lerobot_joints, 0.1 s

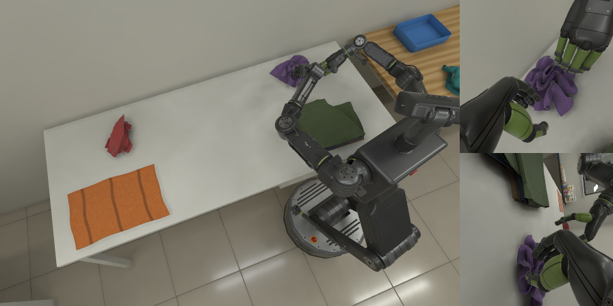R joints 64 45 -55 64 114 -74 -114, 598 -244 870, 50 26 -83, -36 93 7, 28, tips 15 25 124, 21 68 125, 4 69 126, -13 69 122, -28 71 109. L joints 78 4 -74 73 48 -71 41, 589 -94 904, 4 -1 -100, -90 44 -4, 41, tips 15 -19 124, 21 -75 125, 4 -75 125, -13 -76 122, -28 -78 110. Torso joints 347. Base. Camera -31 733 2066, 37 -22 -90, -54 -84 -2
{"right_j1.pos": 64.1, "right_j2.pos": 44.8, "right_j3.pos": -54.8, "right_j4.pos": 64.2, "right_j5.pos": 113.9, "right_j6.pos": -74.0, "right_j7.pos": -114.1, "right_grip.pos": 29, "right_thumb_x.pos": 14.8, "right_thumb_y.pos": 25.0, "right_thumb_z.pos": 124.4, "right_index_x.pos": 21.1, "right_index_y.pos": 68.0, "right_index_z.pos": 125.5, "right_middle_x.pos": 4.0, "right_middle_y.pos": 68.6, "right_middle_z.pos": 125.6, "right_ring_x.pos": -12.6, "right_ring_y.pos": 68.8, "right_ring_z.pos": 121.5, "right_little_x.pos": -27.6, "right_little_y.pos": 71.2, "right_little_z.pos": 108.9, "left_j1.pos": 78.4, "left_j2.pos": 4.1, "left_j3.pos": -73.6, "left_j4.pos": 72.5, "left_j5.pos": 48.5, "left_j6.pos": -70.7, "left_j7.pos": 41.0, "left_grip.pos": 43, "left_thumb_x.pos": 15.0, "left_thumb_y.pos": -19.0, "left_thumb_z.pos": 123.9, "left_index_x.pos": 21.1, "left_index_y.pos": -74.8, "left_index_z.pos": 125.1, "left_middle_x.pos": 4.0, "left_middle_y.pos": -75.3, "left_middle_z.pos": 125.2, "left_ring_x.pos": -12.8, "left_ring_y.pos": -76.0, "left_ring_z.pos": 121.7, "left_little_x.pos": -27.6, "left_little_y.pos": -78.3, "left_little_z.pos": 109.5, "t1.pos": 347.0, "forward.pos": 0.0, "left.pos": 0.0, "turn_left.pos": 0.0}

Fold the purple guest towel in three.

{"right_j1.pos": 64.4, "right_j2.pos": 43.9, "right_j3.pos": -55.1, "right_j4.pos": 63.3, "right_j5.pos": 113.2, "right_j6.pos": -74.9, "right_j7.pos": -117.1, "right_grip.pos": 29, "right_thumb_x.pos": 15.0, "right_thumb_y.pos": 25.6, "right_thumb_z.pos": 124.3, "right_index_x.pos": 21.0, "right_index_y.pos": 67.9, "right_index_z.pos": 125.7, "right_middle_x.pos": 3.7, "right_middle_y.pos": 68.3, "right_middle_z.pos": 125.4, "right_ring_x.pos": -12.6, "right_ring_y.pos": 69.4, "right_ring_z.pos": 121.6, "right_little_x.pos": -27.5, "right_little_y.pos": 71.1, "right_little_z.pos": 108.9, "left_j1.pos": 78.3, "left_j2.pos": 3.8, "left_j3.pos": -73.7, "left_j4.pos": 71.9, "left_j5.pos": 48.3, "left_j6.pos": -70.3, "left_j7.pos": 40.9, "left_grip.pos": 43, "left_thumb_x.pos": 15.2, "left_thumb_y.pos": -18.7, "left_thumb_z.pos": 123.9, "left_index_x.pos": 21.1, "left_index_y.pos": -75.4, "left_index_z.pos": 125.3, "left_middle_x.pos": 4.0, "left_middle_y.pos": -75.4, "left_middle_z.pos": 125.3, "left_ring_x.pos": -12.8, "left_ring_y.pos": -75.8, "left_ring_z.pos": 121.7, "left_little_x.pos": -27.5, "left_little_y.pos": -78.1, "left_little_z.pos": 109.5, "t1.pos": 347.1, "forward.pos": 0.0, "left.pos": 0.1, "turn_left.pos": 0.0}
